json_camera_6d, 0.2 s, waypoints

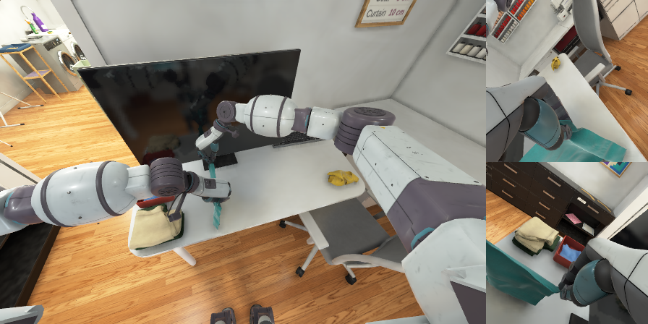R -157 -13 776, 0 67 74, -97 19 -17, 0, tips 21 52 154, 30 63 155, 10 59 154. L -97 148 633, -6 50 86, -96 20 -18, 0, tips 18 -52 151, 25 -68 154, 5 -65 153. Base. Head -5 48. Camera 1073, 0 -67 -74
{"right": {"position": [-0.157, -0.013, 0.776], "rotation": [0.258, 0.714, -0.651, -0.966, 0.193, -0.171], "gripper": 0.000, "thumb": [0.021, 0.052, 0.154], "index": [0.030, 0.063, 0.155], "middle": [0.010, 0.059, 0.154]}, "left": {"position": [-0.097, 0.148, 0.633], "rotation": [0.261, 0.841, -0.473, -0.963, 0.198, -0.181], "gripper": 0.000, "thumb": [0.018, -0.052, 0.151], "index": [0.025, -0.068, 0.154], "middle": [0.005, -0.065, 0.153]}, "base": [0.000, 0.000, 0.000], "head": [-0.086, 0.836]}

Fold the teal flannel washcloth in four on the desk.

{"right": {"position": [-0.123, -0.002, 0.802], "rotation": [0.257, 0.711, -0.654, -0.966, 0.190, -0.173], "gripper": 0.000, "thumb": [0.026, 0.087, 0.137], "index": [0.028, 0.037, 0.142], "middle": [0.007, 0.049, 0.148]}, "left": {"position": [-0.063, 0.158, 0.660], "rotation": [0.261, 0.843, -0.470, -0.963, 0.198, -0.180], "gripper": 0.000, "thumb": [0.025, -0.078, 0.138], "index": [0.029, -0.046, 0.144], "middle": [0.006, -0.058, 0.149]}, "base": [0.000, 0.000, 0.000], "head": [-0.079, 0.836]}
